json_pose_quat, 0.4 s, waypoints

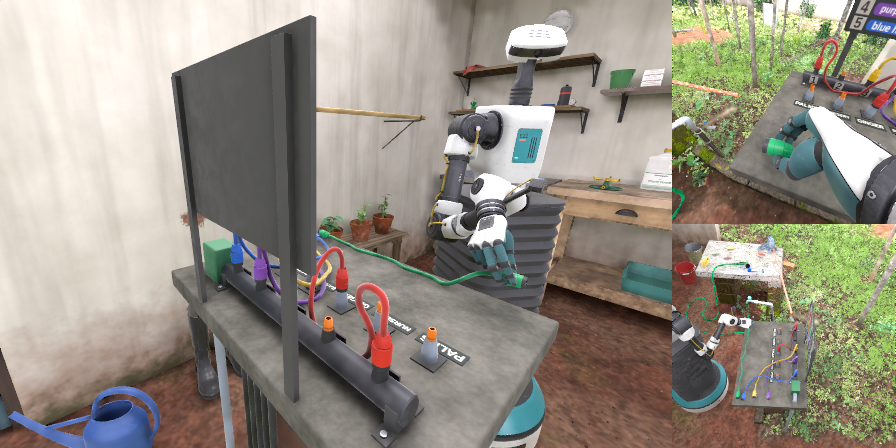R 484 -310 75, 44 24 -86, 58 -81 7, 19, tips 14 31 124, 25 65 126, 6 64 125, -10 43 56, -22 41 51. Base. Camera 1010 -754 358, -95 13 -29, 13 99 2
{"arm": {"position": [0.484, -0.310, 0.075], "rotation": [0.046, -0.916, -0.305, -0.257], "gripper": 0.019, "thumb": [0.014, 0.031, 0.124], "index": [0.025, 0.065, 0.126], "middle": [0.006, 0.064, 0.125], "ring": [-0.010, 0.043, 0.056], "little": [-0.022, 0.041, 0.051]}, "base": [0.000, 0.000, 0.000]}

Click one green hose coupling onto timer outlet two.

{"arm": {"position": [0.510, -0.391, 0.126], "rotation": [-0.059, -0.910, -0.392, -0.124], "gripper": 0.004, "thumb": [0.019, 0.056, 0.114], "index": [0.022, 0.049, 0.121], "middle": [0.005, 0.053, 0.121], "ring": [-0.010, 0.042, 0.056], "little": [-0.021, 0.041, 0.051]}}
